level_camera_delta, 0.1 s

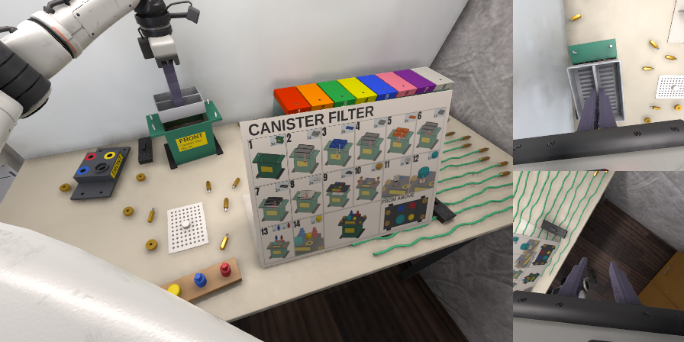R 585 191 146, 1 100 1, 65 0 -76, 46. L -216 327 546, 0 100 0, 42 0 -91, 4. Base. Head 23 49. Camera 511, 0 75 66, 100 0 0

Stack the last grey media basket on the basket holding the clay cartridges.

R500500500 L501504500500500500496 B500500500
